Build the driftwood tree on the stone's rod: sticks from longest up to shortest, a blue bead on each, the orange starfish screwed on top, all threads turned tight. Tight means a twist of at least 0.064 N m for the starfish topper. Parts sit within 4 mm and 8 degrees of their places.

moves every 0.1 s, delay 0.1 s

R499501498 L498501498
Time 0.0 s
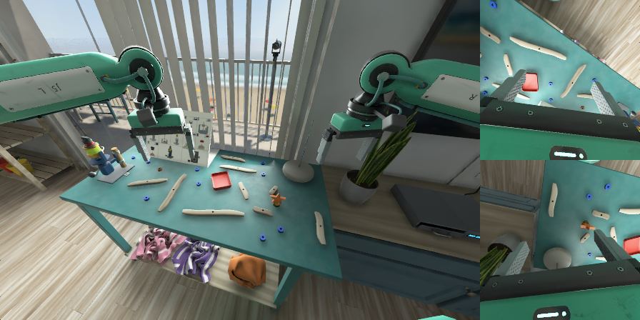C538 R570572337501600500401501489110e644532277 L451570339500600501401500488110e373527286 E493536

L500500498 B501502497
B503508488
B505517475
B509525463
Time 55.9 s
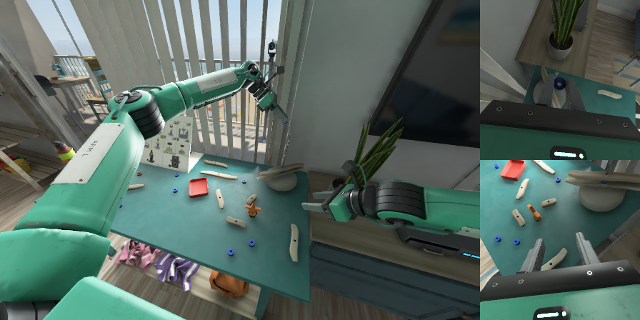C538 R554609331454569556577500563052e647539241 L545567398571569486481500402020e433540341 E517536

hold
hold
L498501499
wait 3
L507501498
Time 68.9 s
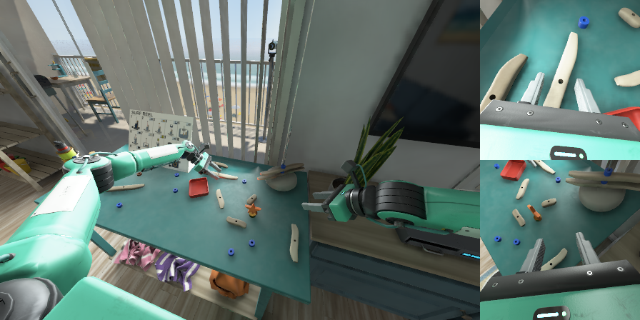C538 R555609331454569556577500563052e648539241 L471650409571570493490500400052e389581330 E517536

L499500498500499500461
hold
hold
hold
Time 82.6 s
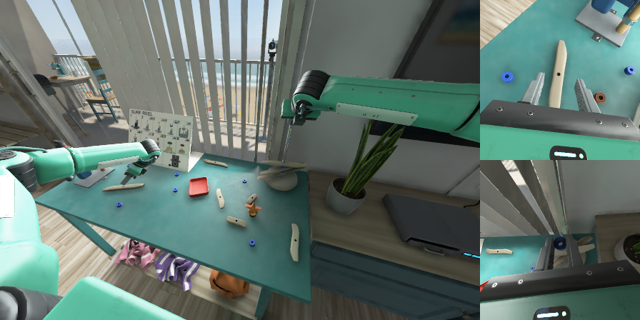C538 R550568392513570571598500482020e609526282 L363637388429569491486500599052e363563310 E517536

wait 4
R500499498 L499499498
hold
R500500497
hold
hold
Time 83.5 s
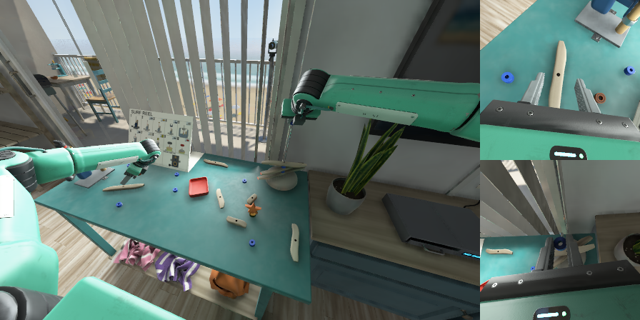C538 R550568392513570571598500482020e609526282 L363637388429569491487500599052e363563310 E517536

R502501506
R504502512
R504504512
R504504509
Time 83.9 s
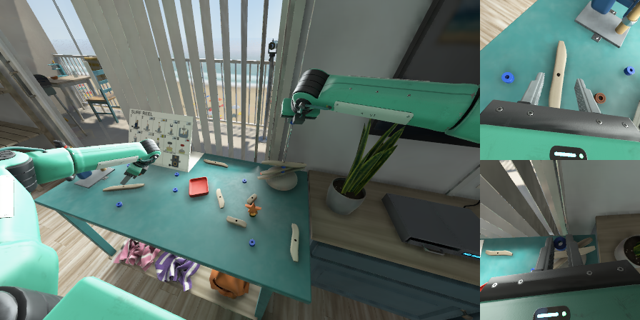C538 R551568395513570570598500482020e608527284 L363636388429569491487500599052e363563310 E517536

R503504504
R501504500501500500500 L500499498
R500504499
R500504498
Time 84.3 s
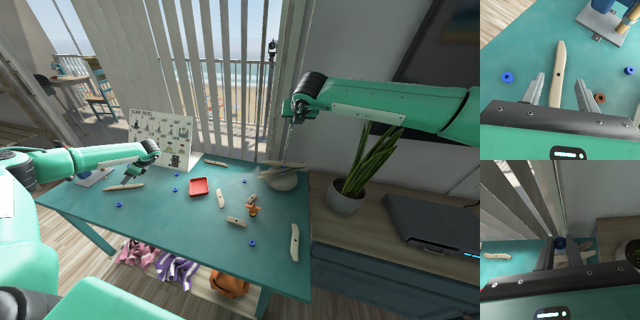C538 R552570398513569571598500482020e608529285 L363636388429569491487500599052e363563310 E517536

R500504498
R501504498
R500504498
R500504498
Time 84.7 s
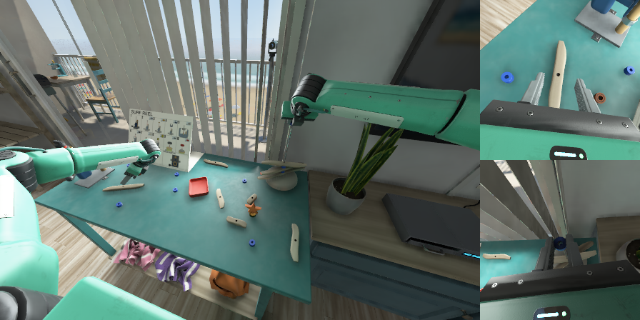C538 R552572398513569571598500482020e608529285 L363637388429569491487500599052e363563310 E517536

R500505498
R500504497
R500502497
hold
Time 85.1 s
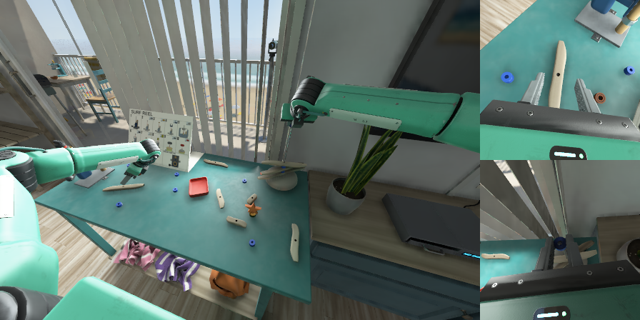C538 R552573398513569571598500482020e608530285 L363637388429569491487500599052e363563310 E517536

L500499498
hold
R501502498 L499500498
R501507498 L495504497
R500514498 L490510496
R500527498e491522515 L483519495
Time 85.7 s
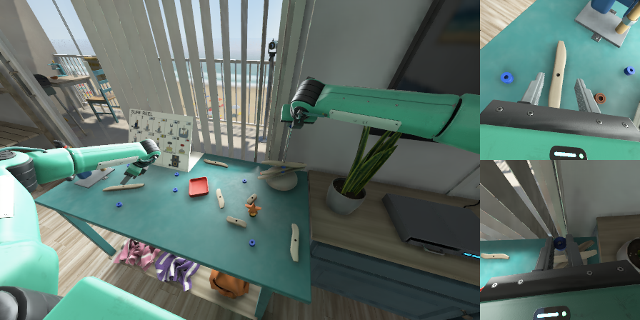C538 R552576398513569571598500482020e608532286 L361638388429569491487500599052e363564309 E517536

R500539498e492526515 L480525494
R500549498 L486523495
R500553498 L496516497
R501554498 L500507498
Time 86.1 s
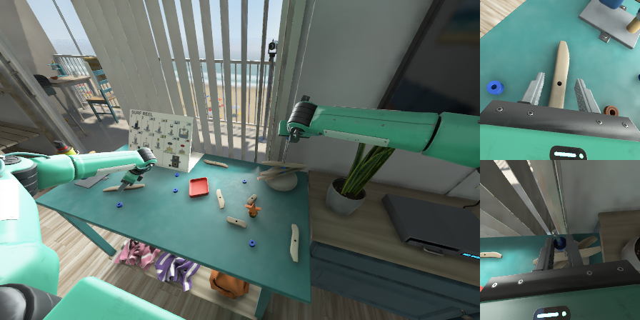C538 R552591398513569571598500482020e609538288 L355648386429569490486500599052e363566309 E517536

R501553497e489538515 L500502498500500500460
R500547497 L500500498500500500460
R499537497 L500499498500500500460
R500526497 L500499498500500500472
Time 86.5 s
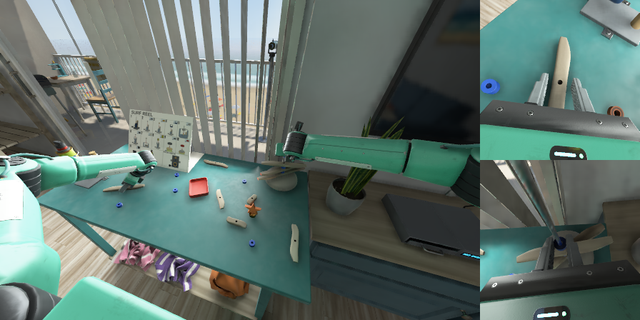C538 R552615398513569571598500482020e608552291 L355650386429569490486500599024e363567310 E517536

R501516498
R501507498
hold
hold
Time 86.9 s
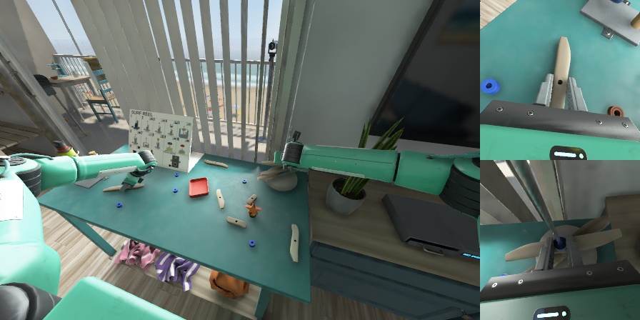C538 R552621398513569571598500482020e608554292 L355650386429569490486500599024e364567310 E517536

hold
R500501498499500500532 L505495498
R500500497 L511489499500501500500
R499496493 L520481500500503500500
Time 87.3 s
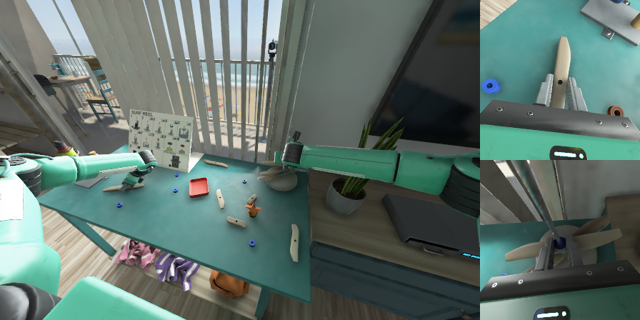C538 R552621399513569571598500482020e608554292 L356649386429569490486500599024e364567310 E517536

R499491487 L529475500500505500500
R496485477500497500500e503498498 L538473501500510500500
R494483470500493500500e508493494 L543473502500515500500
R494491472500487500500 L545475503499517500500e518492519
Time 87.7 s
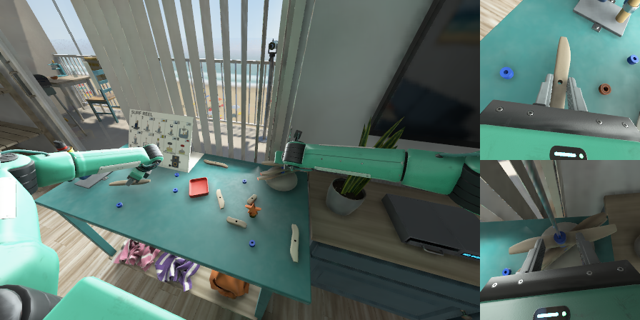C538 R551617393512569571599500484052e611551289 L368640387428570497496499600024e363564309 E517536

R493502476500483500500 L544478503499517499500e519492520
R493508479500481500500 L546478504500518499500e520491521
R493510479499480500500 L546478503500518500500
R493509478500481500500 L547477502500518500500
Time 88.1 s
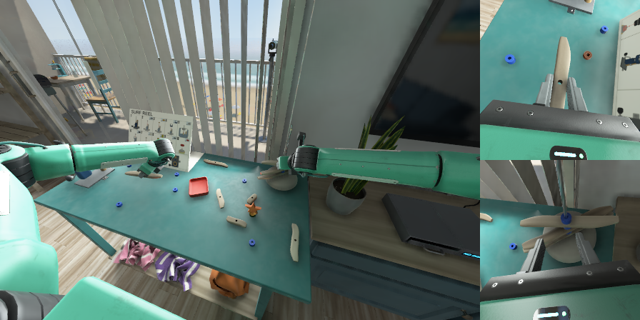C538 R547616382492569572599500511052e622549281 L390628390432570519526499597024e365558311 E517536

R494510478500481500500 L548478502500518500500
R493510478499480500500 L549477502499519500500
R493509477499480500500e503498497 L549477502499519500500
R492510475500481500500e500494499 L550476502500518500500
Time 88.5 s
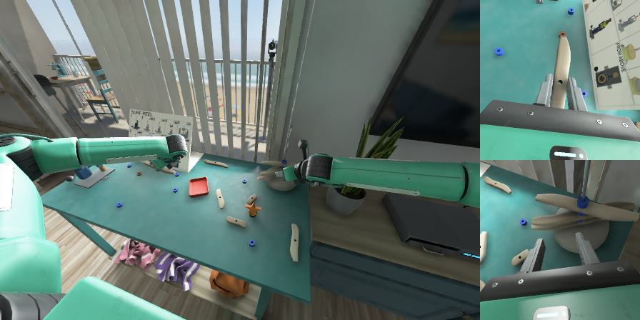C538 R544620374472569566592500539052e628549276 L411618391439570537552500586024e369555315 E517536

R491511473499480500500e496491502 L550476501501518500500
R490513472498480500500 L550476500500518500500
R490510473499481500500e497500503 L550476500500518500500e532487524
R490509473500481500500e502517502 L550477500500518500500
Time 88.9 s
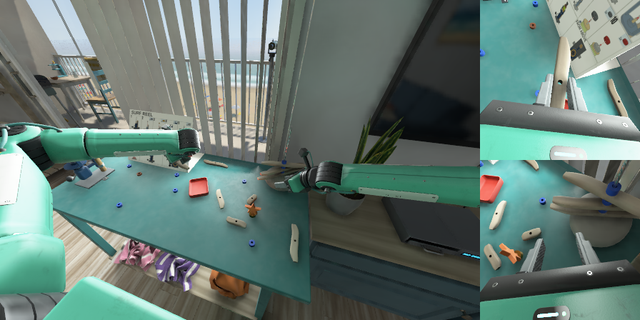C538 R541624364454570555577500564052e630546273 L433608392451570552573500569024e376549321 E517536

R489510472501480500500e504525501 L551476500501518500500
R488510471501481500500 L551477500501518500500
R486510470500481499500 L551476500501518500500
R486510469500481499500 L551476499500518500500e534489519
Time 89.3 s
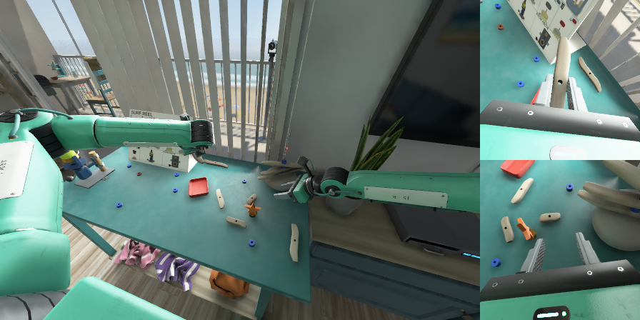C538 R536627353440569540556500583052e634553270 L455597392467569564589500546024e385543326 E517536

R484511468500481500500 L551476498500518500500e535488518
R482511466500481500500 L552475498501518500500e535490517
R478511463501480500500 L551476498501519500500e533492515
R476511461501480500500 L551476498501519500500
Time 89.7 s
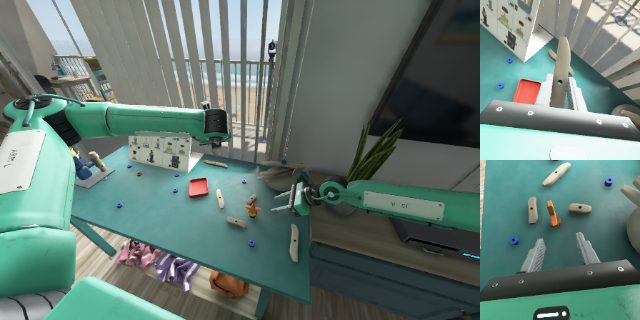C538 R530631342432569523533501594052e635562268 L474588392482569570597500524024e392539329 E517536

R475512461500481499500 L551475498501518500500
R475511462500482499500 L552476497500518500500
R479510467500484499500 L551477497500518499500e534496512
R485507475500488500500 L552477497501519499500e534496511
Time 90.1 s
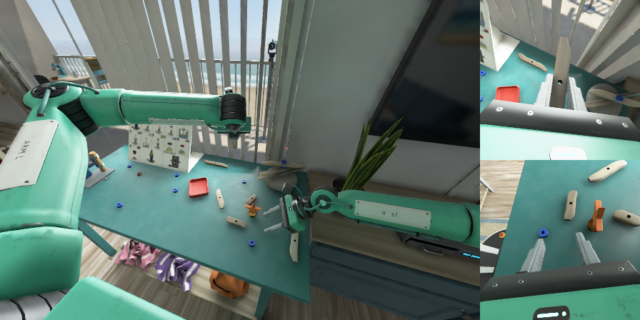C538 R519636324428569501502500600052e633572271 L500576392504568573600501493024e405532333 E517536

R490505484500493500500 L551479496501519499500e535499511
R495503492 L552481496500519499500
L551484496500519500500
R500501499 L552490496500519500500
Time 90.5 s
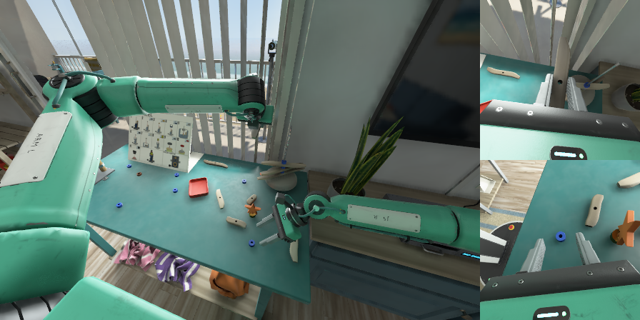C538 R515638318428569494492500600052e631573273 L519568391523568570595500469024e413529334 E517536

L552496496499518500500
L548503496499517500500e540514511
L541506496499515500500
L529506496499511500500
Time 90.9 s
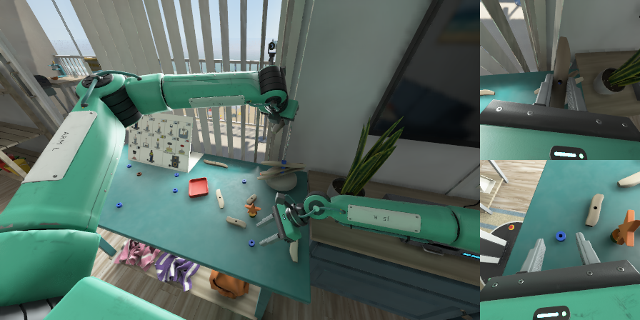C538 R515638318428569495493500600052e631573272 L544566389542569559581501442024e429530337 E517536

L517506497499506500500
L507503498500503500500
hold
L499501498
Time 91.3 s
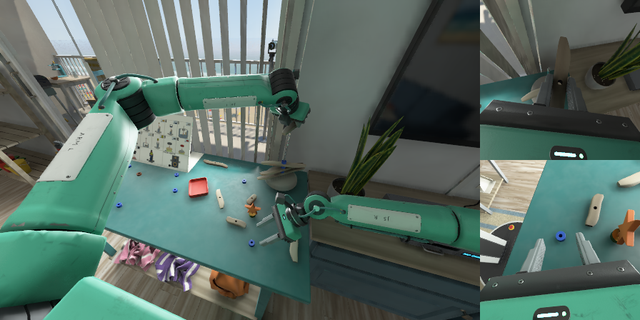C538 R515638318428569495493500600052e631573272 L551567389546569555576500435024e432532338 E517536

L499501498
L500501500
L500501510
L501502519
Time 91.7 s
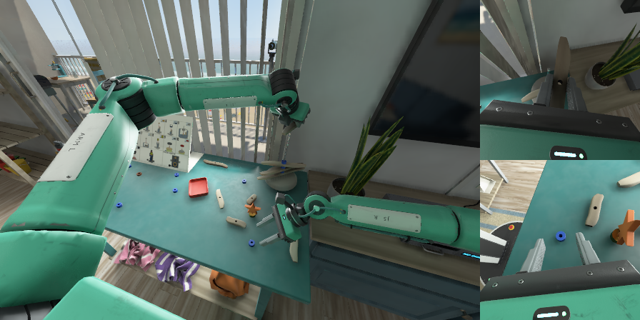C538 R515638318428569495493500600052e632573272 L551568391546569555576501435024e433533339 E517536

L501503520
L501503515
L500503508
L499504502
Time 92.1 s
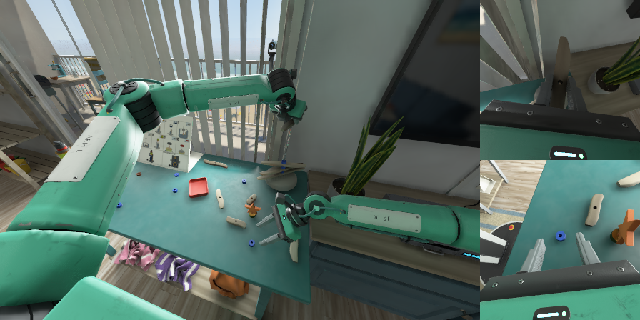C538 R515638318428569495493500600052e631573272 L552569398546570555576500435024e435534339 E517536

L499504499
L500503499
L500503499
L499503498
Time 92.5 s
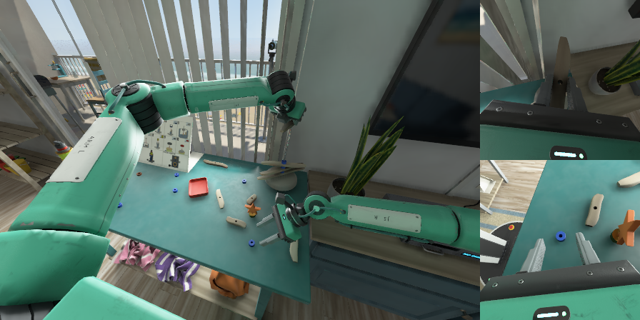C538 R515638318428569495493500600052e632573272 L552570399546569555576501435024e435535339 E517536

L499504497
L499504498
L500504498
L500504498
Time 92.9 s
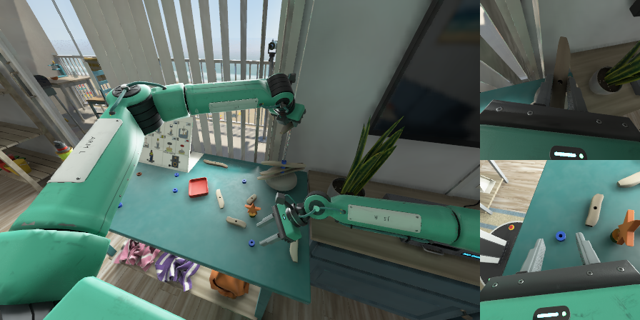C538 R515638318428569495493500600052e631573272 L552572399546569555576501435024e435536340 E517536

hold
hold
hold
R494505498 L499506498
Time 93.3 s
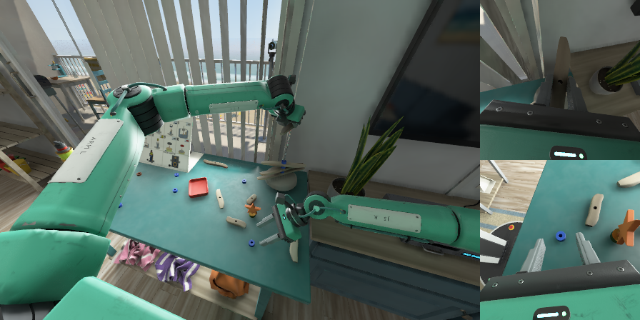C538 R515638318428569495493500600052e631573272 L552573399546569555576501435024e435537340 E517536

R489511497 L499513498
R483521497e483519514 L499526498
R480527497e481522515 L499537498
R486525497e484522511 L499546498
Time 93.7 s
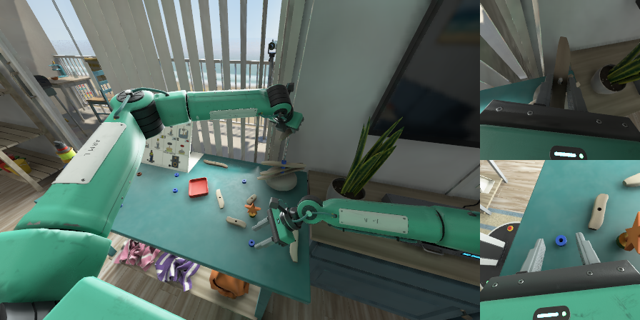C538 R509646318428569494492500600052e627576277 L552583399546569555576501435024e435542341 E517536

R494519498 L499551498
R498510499 L500551498e515534506
R499503498500500500460 L500550497e516534505
R500500498500500499460 L499543497e516532504
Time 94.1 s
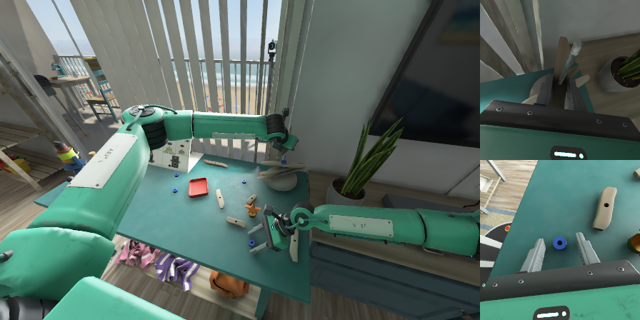C538 R508650317428569494492500600040e625579278 L552605399546569555576501435024e435552343 E517536

R500501499501500499461 L499536497e516529503
L499523498e515522502
L499515497e513516501
R499500498
